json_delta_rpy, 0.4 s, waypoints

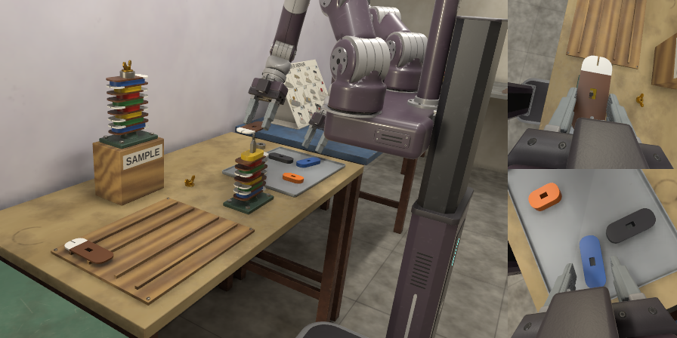R 362 -309 849, 14 48 -87, 95 -30 -1, 57. L 355 111 1020, 0 53 -85, 100 0 0, 49. Base. Camera -276 1169 1347, 48 -80 -35, -84 -53 7

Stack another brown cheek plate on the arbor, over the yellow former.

{"right": {"position": {"x": -1.8, "y": -0.4, "z": -13.7}}, "left": {"position": {"x": -1.5, "y": -1.4, "z": -16.7}, "grip": 0.41}}
